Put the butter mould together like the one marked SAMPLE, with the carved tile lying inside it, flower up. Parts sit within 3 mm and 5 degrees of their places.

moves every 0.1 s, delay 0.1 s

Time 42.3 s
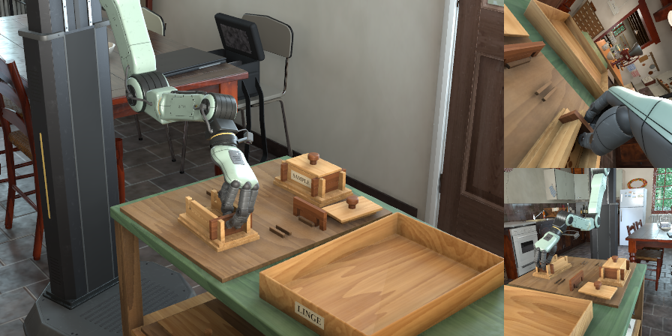C523 R487711669477595478557495418008t519540649i531567651m507567650r486551567e430668773

R500492500t500497500i500503500m500503500
R501485501500499500500t500493499i500509499m500509499r500498504
R506478503500494500500t500491500i500511500m500511500r501497507
R511475506500488500500t500495500r501497508
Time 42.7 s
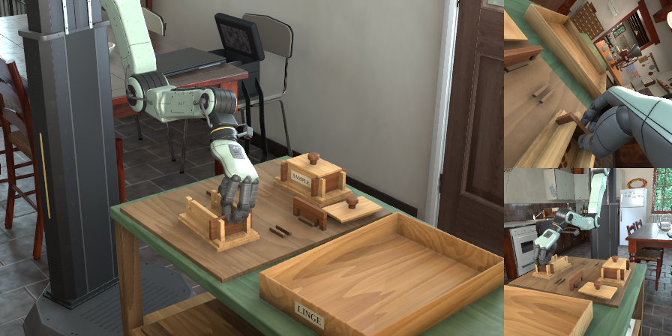C523 R488705670478595477560495420022t519534648i531575650m507575650r486549571e430668772

R516477509500483500500t500499500i500504500r500499507
R519481512500479500500r500500505
R522485513500476500500r500500504
R524489513501475500500m501500499r500500502
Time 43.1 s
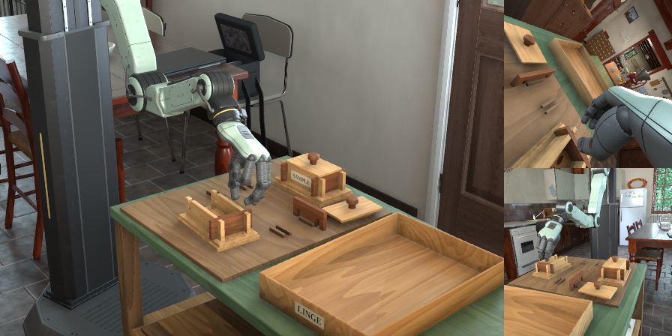C523 R497696674485594471582495443027t519533648i531579650m507579650r487548578e430668771

R524492513501474500500
R524494513500474500500
R524496513500474499500
R524498513501473499500
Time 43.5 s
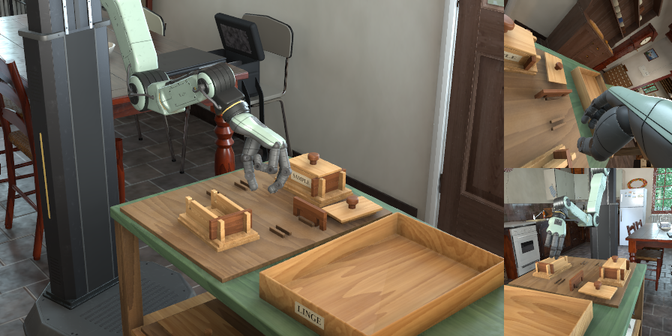C523 R509693680498594467598495479027t519533648i531579650m508579649r486548579e432665768

R524500513501473500500
R524503512501474500500
R525505512501474500500
R524506513501474500500
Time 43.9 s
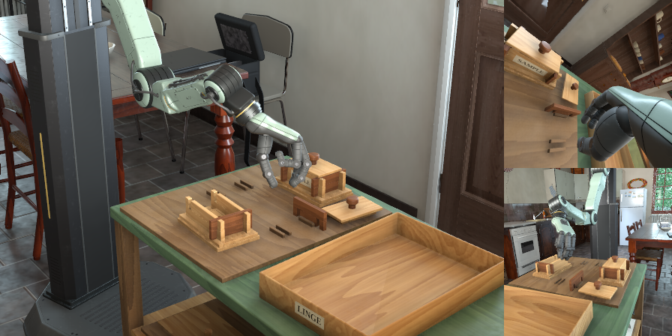C523 R520694686510594469598496520027t519533648i531579650m508579649r486548579e437660761

R524509513501474499500
R524513512500475499500
R520515509500479500500
R514516507501484500500
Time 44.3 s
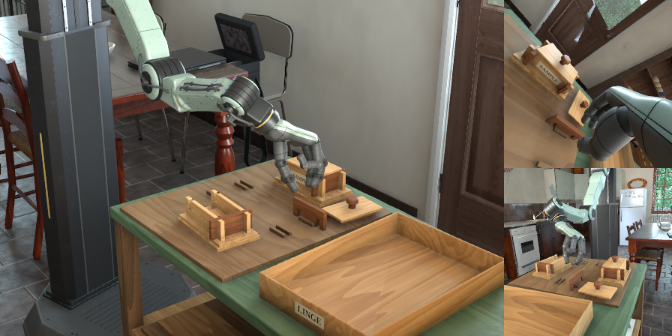C523 R531699691521594475584496554027t519533648i531579650m508579649r486548579e444652754

R508514505501490500500
R504512503500495500500
R502508501
R500505500
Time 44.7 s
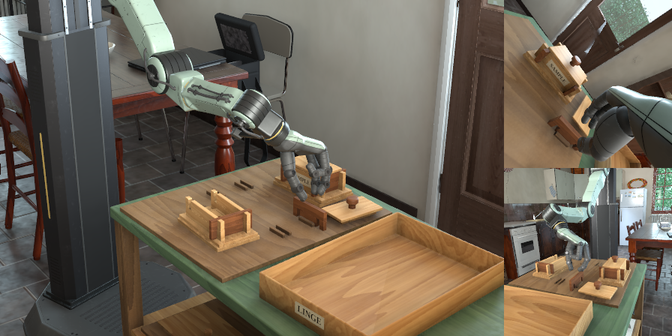C523 R533704693523595477578496562027t519533648i531579650m508579649r486548579e447648751

R500502500
hold
hold
R500506500i500498500m500499500
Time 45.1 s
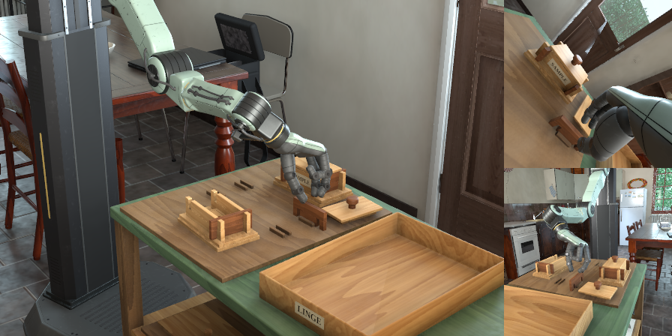C523 R533705693523595477578496562027t519533648i531579650m508579649r486548579e447648751

R500513500t500504500i500495500m500496500
R500516499
R500516499i500495500m500496500
R500514500t500503500i500495500m500496500
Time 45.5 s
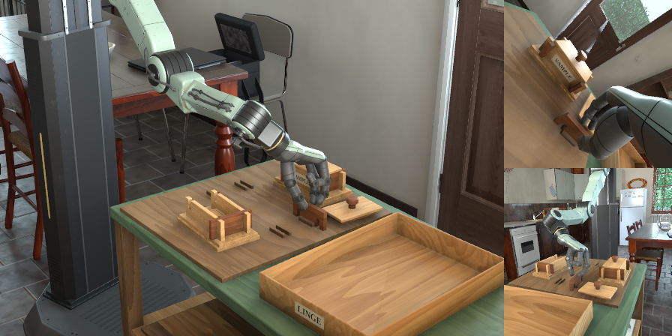C523 R533712692523595477578496562019t519537648i531574650m508575649r486548579e447647750

R500511501t500503500i500495500m500496500
R500507501i500495500m500496500
R500504500t500503500i500495500m500496500
Rt500503501i500494500m500496501
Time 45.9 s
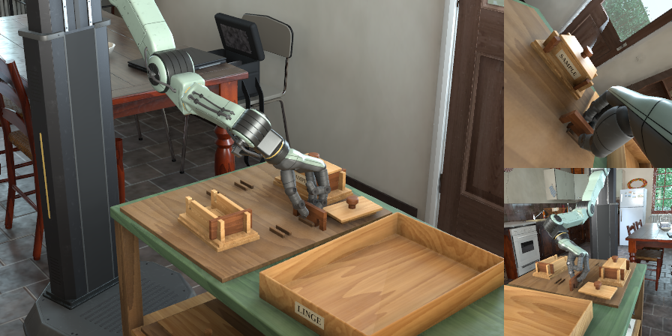C523 R533715692523595477578496562010t519540648i531568650m508570649r486548579e448647750

Rt500503501i500496500m500496501
Rt500499500i500500499m500495500
R499501500i499500499m500494499
Rt501512497i498492498m499496498r500500499
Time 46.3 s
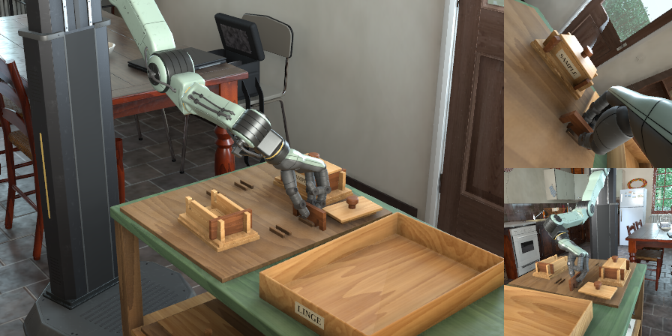C523 R533715692523595477578496562008t519539649i531567650m509565650r486548579e448647750

R500501500t502523493i498488497m499494496r500500497
Rt503530489i497485494m499491494r500500496
R500500500t503527490m499489494
R500493500i496484494m499488494r500500497
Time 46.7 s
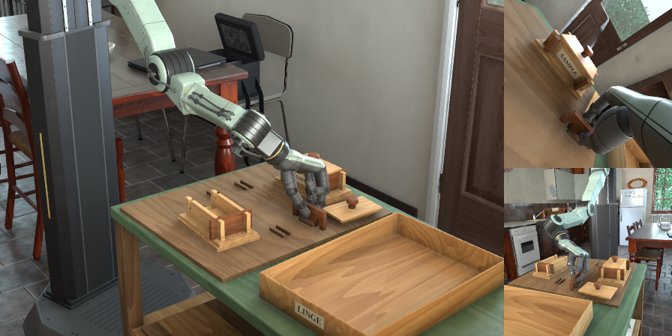C523 R533715693523595477578496562004t519543648i531566651m508566650r486548576e448647750

R499485500r500500497
R495477500500503499500r500501497
R489473500500508500500r500501497
R483477501500513500500
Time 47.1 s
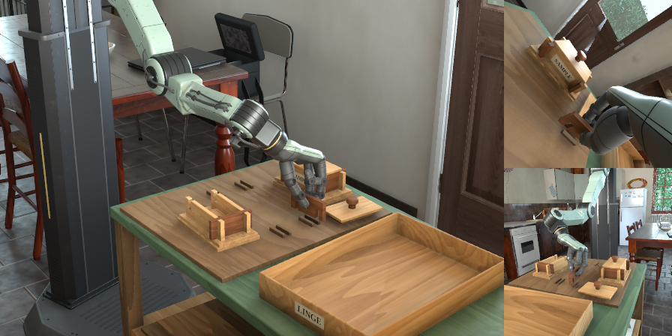C523 R531706692522594476582495557004t518543649i531565651m509566650r486549572e444652754

R479483501500516500500t505526491r500501497
R474487502500519500500
R471488502500523500500
R468489502500525500500t505526490r500501498
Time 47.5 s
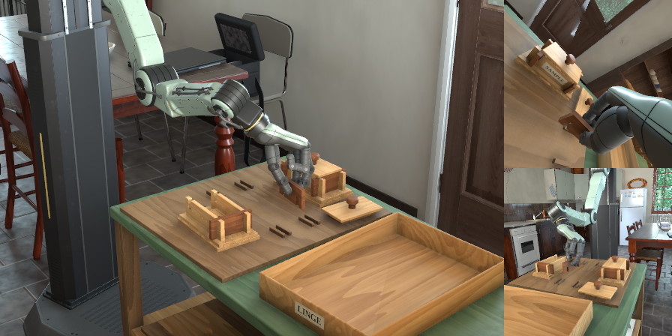C523 R519699693515594470595495531004t519543649i531565651m509567650r486550569e435663764

R467489502500526500500
R467491502500526500500
R467493501500527501500
R466494500500527501500
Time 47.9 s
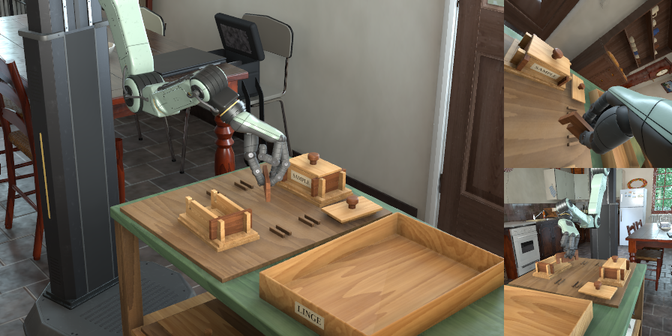C523 R504695693502594467599495491004t519543649i531565651m509567650r486551568e426671776

R466495500500526501500
R466496501500526501500
R467497501500527501500
R467498500500527501500
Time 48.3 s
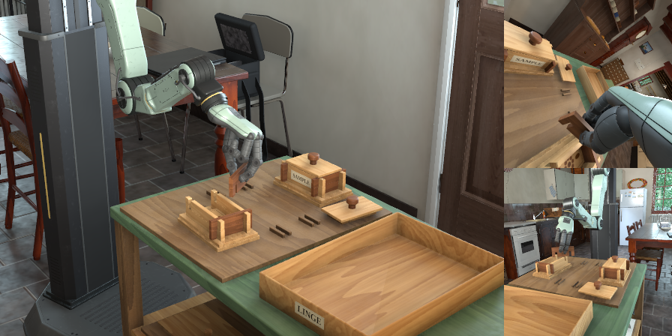C523 R488693694489595470587495452004t519543649i531565651m509567650r486551567e420674785

R467500500500526501500
R469502500500524501500i496484493r500501500
R476504500500520501500
R483506499499514502500
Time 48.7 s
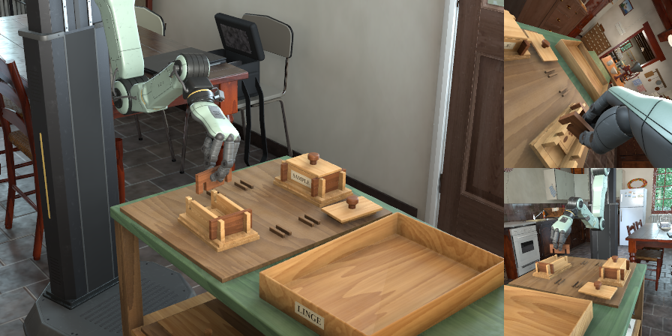C523 R474693694480595476565494424004t519543649i531565651m509567650r486552567e417676790

R488507499500509502500
R493506500500506501500
R497505500
R499503501
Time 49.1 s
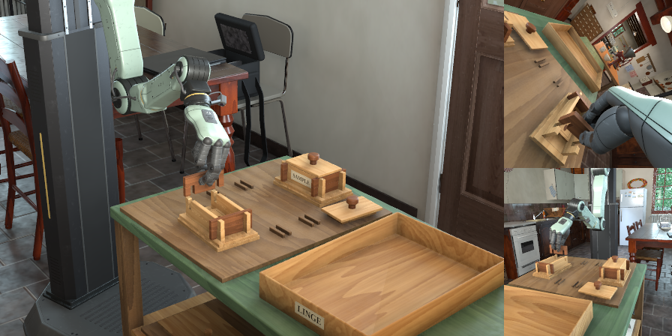C523 R471696694476594477557495418004t519543649i531565651m509567650r486552567e416676792

R499502500
R500501500
Rt506525491i496483493
hold
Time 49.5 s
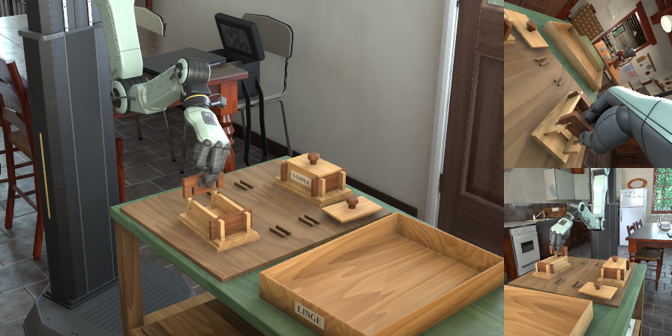C523 R471696694476594477557495418004t519543649i531565651m509567650r486552567e416677792

hold
hold
hold
R500501499501502500500
R501503499502505499500
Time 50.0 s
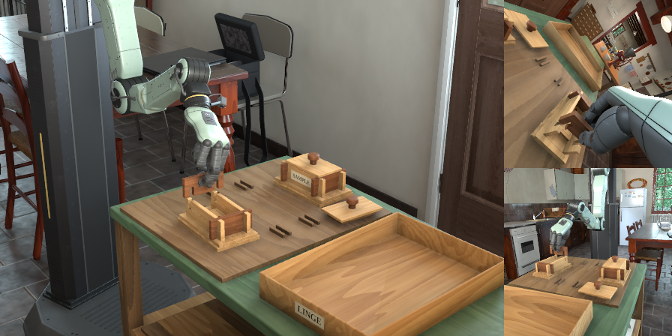C523 R471696694476594478557495418004t519543649i531565651m509566650r486552567e416676792

R501504500502505499500
R501505500501503499500
R500506500
R500506501
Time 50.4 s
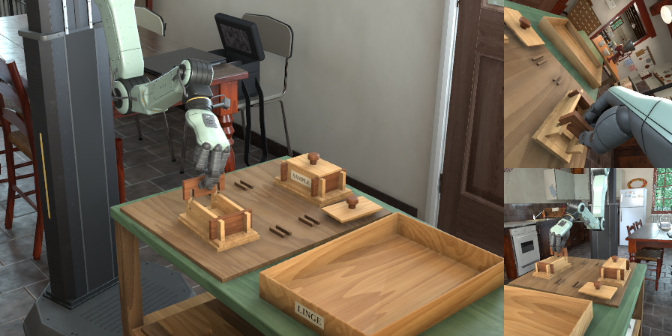C523 R471698694476595481552496414004t519543649i531565651m509566650r486552567e417676791

R500505501
R500505500
R500506500
R500506500
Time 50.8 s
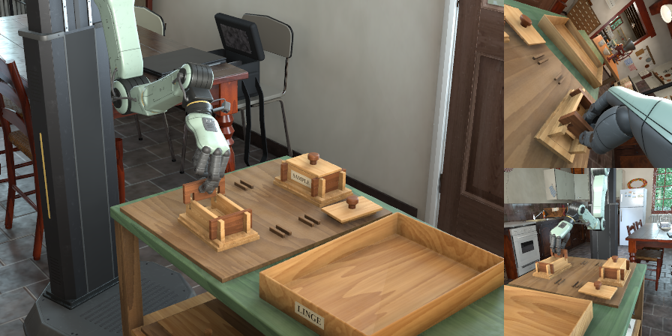C523 R471701694476595481552496414004t519543649i531565651m509566650r486552567e416677792

R500505500
R500505500
R500505500
R500505500
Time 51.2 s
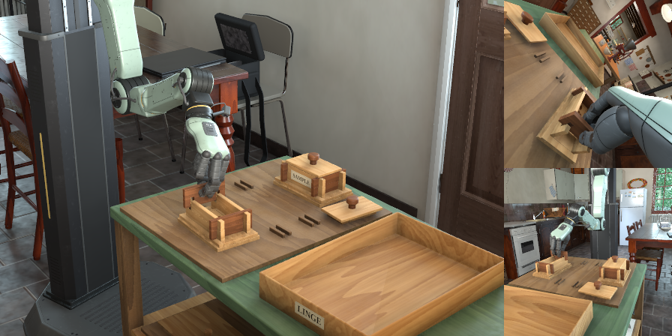C523 R471704694476595481552496414004t519543649i531565651m509566650r486552567e415677793

R500505500
R500506500501500501500
R500506500
R500505500
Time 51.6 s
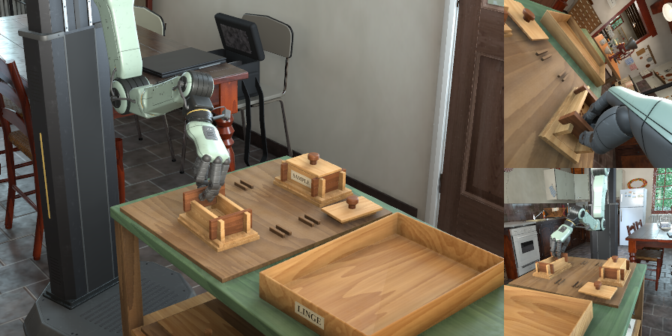C523 R471706694475595482552497414004t519543649i531565651m509566650r486552567e415677793

R500505500501500500500
R500505500
R500505500
R500505500499500500500
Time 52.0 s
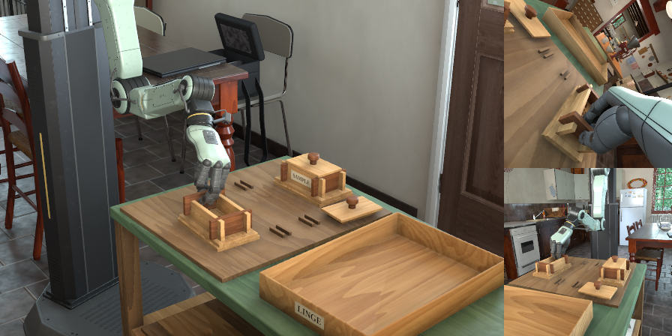C523 R471709694475595483552498414004t519543649i531565651m509566650r486552567e415677793

R500505500t507525491i496482492
R500506501499500499500
R500505501
hold
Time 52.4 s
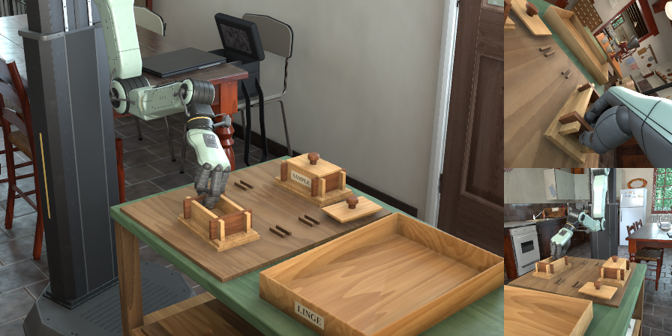C523 R471711694476595481552496414004t519542649i530565651m509566650r486552567e414677794

hold
R500501500t503513496i499491496m499494497
Rt501500500i500499500m500499500
R500500500t500499500i500501500m500501500
hold
Rt500500499i499501500m500501500
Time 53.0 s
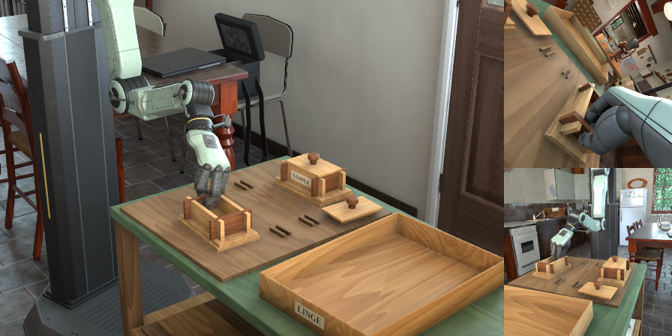C523 R471711694476595481552496414008t519540649i530567651m509568650r486552567e414677794

R499498500m500501500
R499492500t500496500i499506500m500505500r500500501
R501485500t501492500i500512500m500509499r500498505
R506478500499498499500t501491500i501513500m500510499r500497508
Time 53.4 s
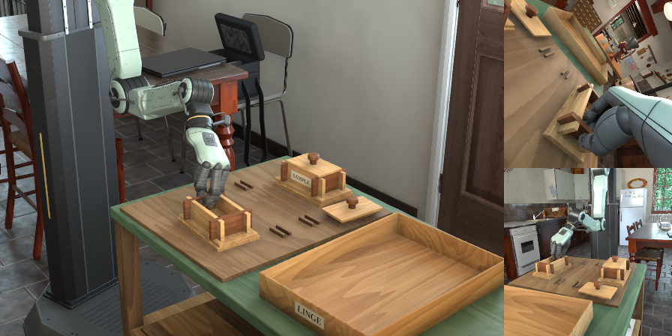C523 R471707694476595481552496415017t519537649i529572651m509573650r486551569e415677794

R514475501499495497500t500501500i501501499m499500500r500497508
R528479503499489494500t500501500i501499499m499500500r500499506
R541487505498484491500t500499500i501501499m500503500r500500504
R549494505497481489500t500493500i501507500m500508500
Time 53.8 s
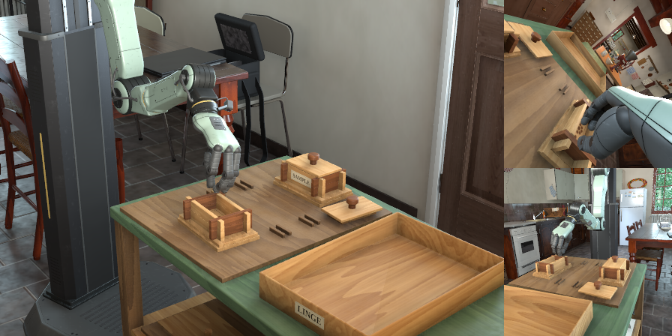C523 R483699695487596476564489424023t519534649i530577650m508576650r486548578e417676792

R553497505498480489500t500490500i500510500m500510500r500500502
R555499505499479490500t500493500m500507500
R557501505499478490500t500497500i500504500
R556504505500478492500
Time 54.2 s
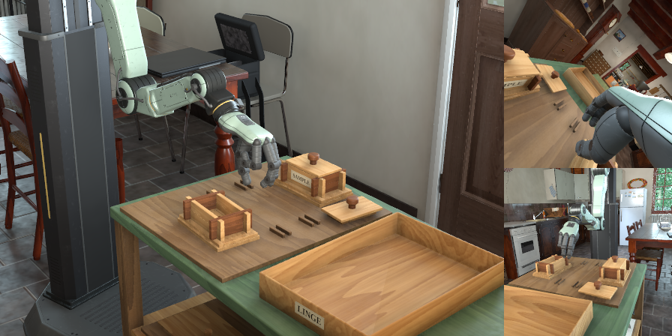C523 R509698697509596473582477448042t519526649i531586650m508586650r486548580e422675787

R556504504501478493500
R557505503502478494500
R556506503504479495500
R549505503505482496500
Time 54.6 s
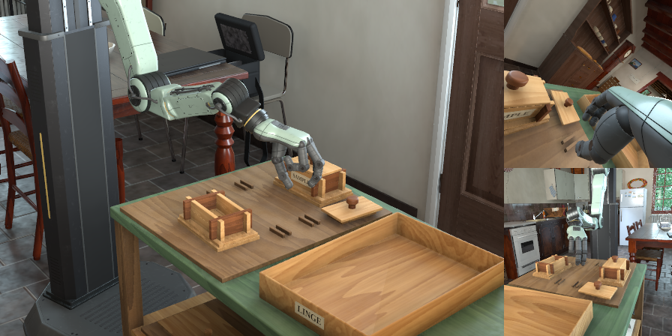C523 R534700700524595482593472476042t519526649i531586650m508587650r486548580e434668775

R541504502504485497500
R537505502504486497500
R533505502504487498500
R529505501504489498500
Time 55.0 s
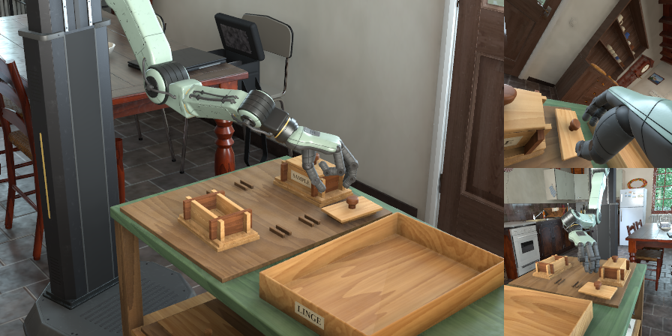C523 R551702701530595494595470495042t519526649i531586650m508587650r486548580e446657763

R523505501504492499500
R515504501503495499500
R509503500501497499500
R505502500500498499500
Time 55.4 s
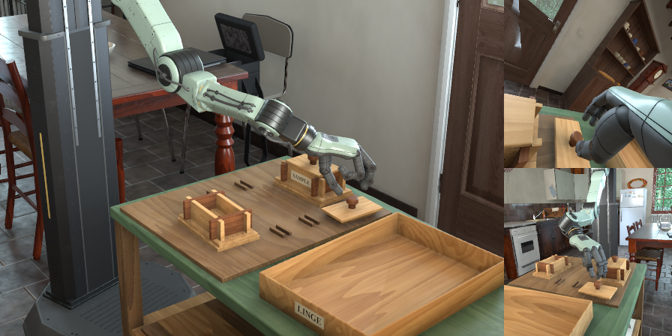C523 R559704702531595501595469503042t519526649i531586650m508587650r486548580e453648757

hold
hold
R500501500
hold
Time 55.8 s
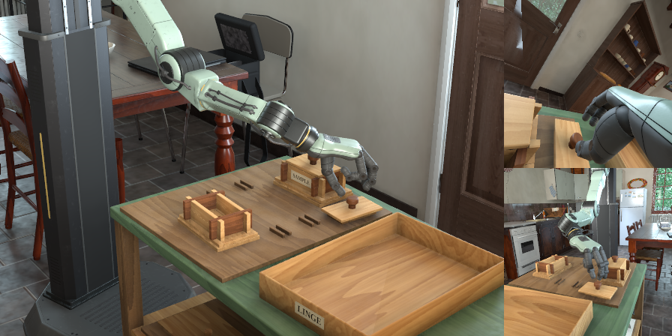C523 R560705702532595501595468504042t519526649i531586650m508587650r486548580e454648756

hold
R500504500501499501500t500501500i500499500m500499500
R500510500t500503500i500498500m500498500
R500513500t500506500i500494500m500495500
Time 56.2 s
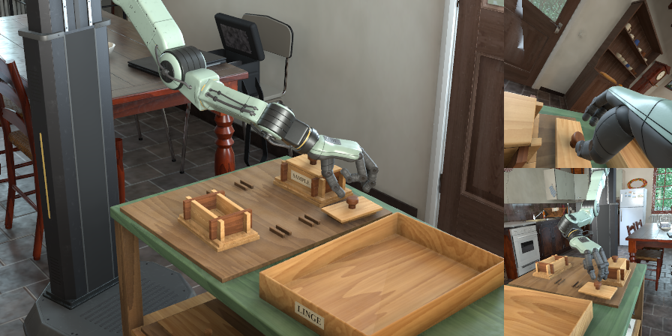C523 R560707702531595502595469505040t519527649i531585650m508586650r486548580e455646755

R499514500m500495500
R500511500t500505500i500494500m500495500
R500508500t500504500i500494500m500495500
R500505500t500499500i500494500m500495500
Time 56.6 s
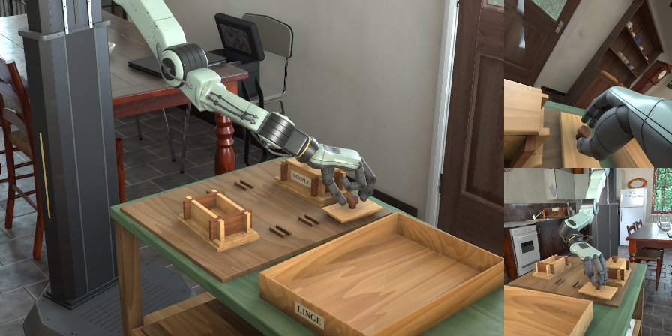C523 R560712702531595502595469504027t519533649i531578650m508579650r486548580e456644754

R500503500i500494500m500495500
Ri500500499m500495500
Rm500495500
R499502500t500502500i500497500m500499500
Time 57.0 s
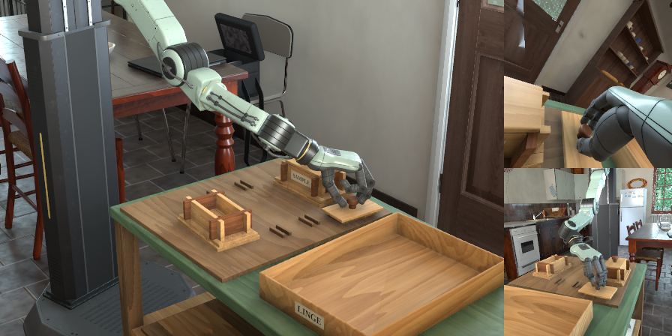C523 R560713702531595502595469504025t519531649i531576650m508574650r486548580e456644754

Rt501509498i499493499m500497498r500500498
Rt501515497i499490498m500494497r500500496
R500502501t502520494i498488496m499491495
R500502500m499491496r500500496
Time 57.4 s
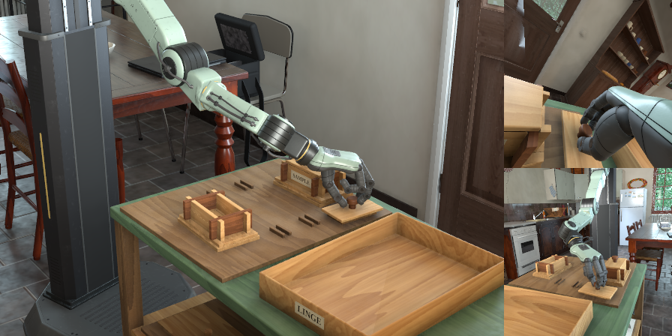C523 R560713702531595502595469504021t519534648i531574650m508574649r486549576e456644754

R500501500t502519494i498488496m499490496r500500497
R499495500t502519495r500500497
R497489499500501500500r500501497
R492485498500505500500
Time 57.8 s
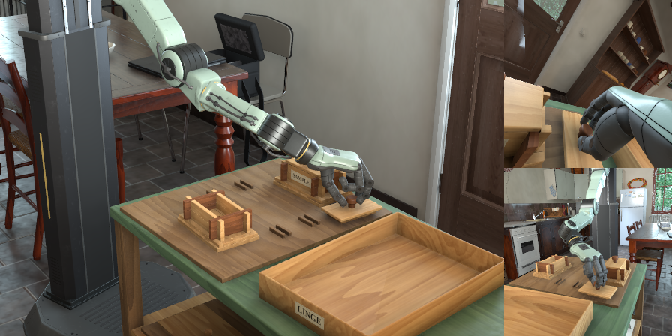C523 R559711702531595502595469504020t519534648i532573650m507573649r486549573e455646755

R486484497500508500500m500491497r500501497
R482485497500510500500
R478486495500512500500r500501497
R474488495500514500500
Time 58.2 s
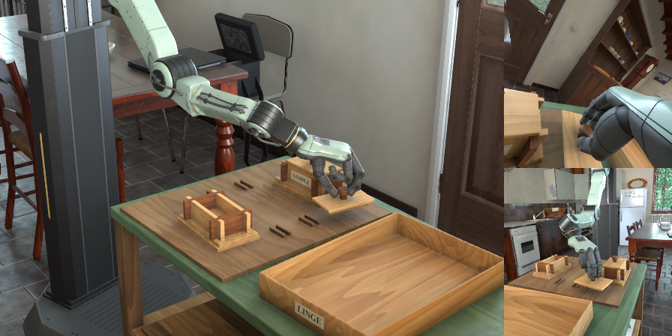C523 R551705700530595497595470489020t519534648i532573650m508573650r486550569e446657763

R471488494500516500500
R467488493499519500500r500501499
R463488492499521500500
R460488491500523500500
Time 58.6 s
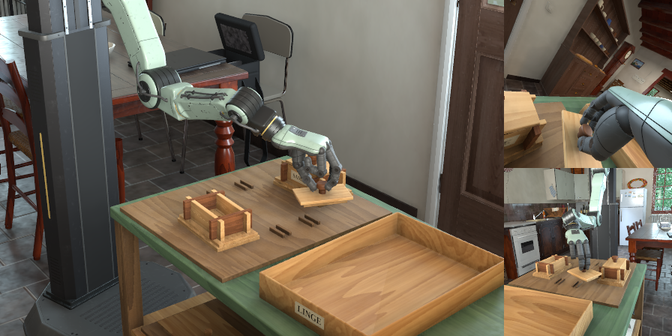C523 R536699696529595488588469463020t519534648i532573650m508573650r486551568e435667773

R458489490500524500500
R457491490500524501500
R457492490500524501500
R457492490500525501500
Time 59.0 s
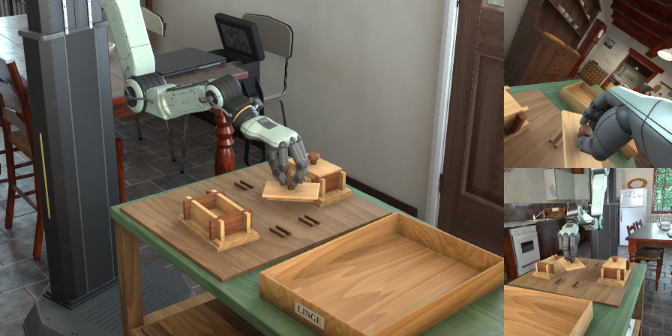C523 R517695692523595479568469434020t519534648i532573650m508573650r486551568e426673783

R457493490500525501500
R458495489499525501500
R458497489499525501500
R458498490500524502500
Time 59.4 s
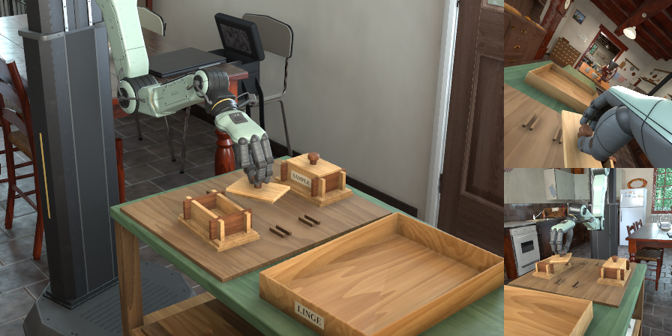C523 R497692687514595472538469413020t519534648i532573650m508573650r486551568e420675789

R460499490500523502500
R467501491500520501500
R475504493500515501500
R484506495500510502500
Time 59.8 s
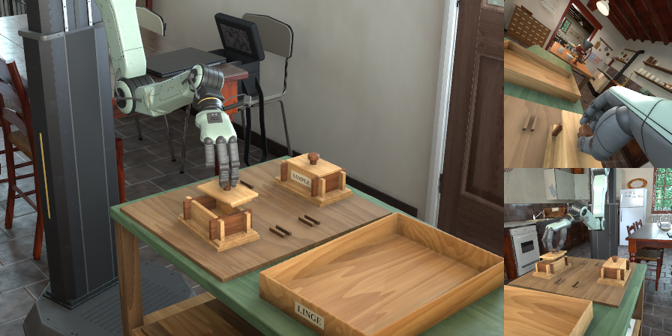C523 R482692683505595470511469406020t519534648i532573650m508573650r486551568e419676791

R490506497500506502500
R495504499500503501500
R498503500
R500502500
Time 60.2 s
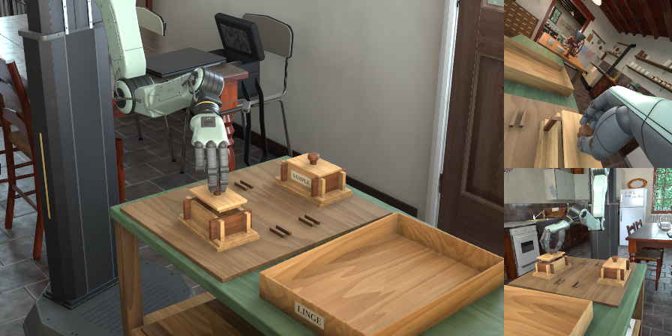C523 R479695682502595470506469405020t519534648i532573650m508573650r486551568e418676791

Rt503520495m500492497
R500500500
hold
hold
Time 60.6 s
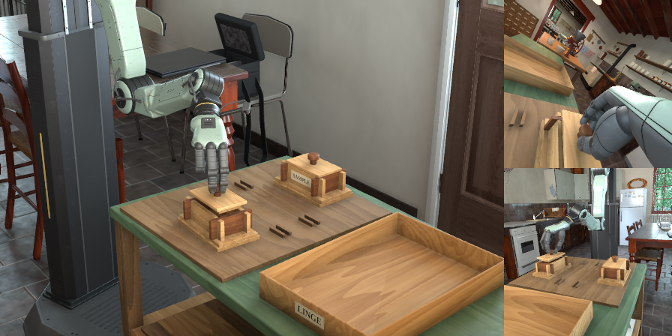C523 R479695682502595470506469405020t519534649i532573650m508573650r486551568e418676791

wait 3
R499501499502500500500
R499502499503499500500
R499503500502499500500
R500505500
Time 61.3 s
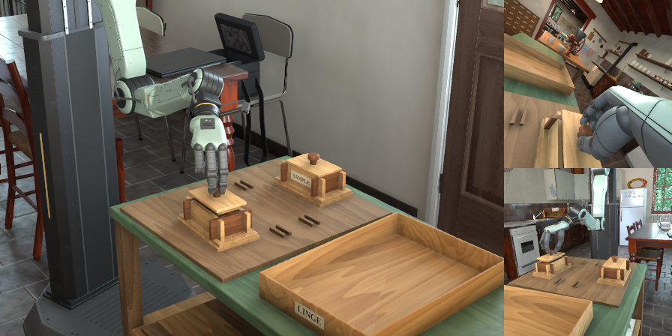C523 R478696682502596472507472404020t519534649i532573650m508573650r486551568e419676790

R500506500
R500505501
R500505501t503520494i497488496
R500505500
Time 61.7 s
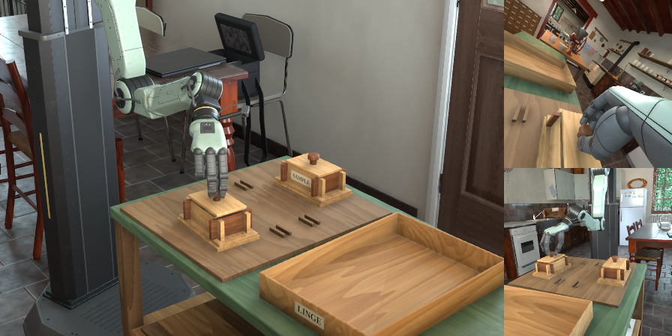C523 R478698682502596472507472404020t519534649i532573650m508573650r486551568e418676791

R500503500
R500501500
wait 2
Rt502514496i498491497m500495498
R500500500t500504499i499497499m500498499
Rt500499500i500501500m500501500
hold
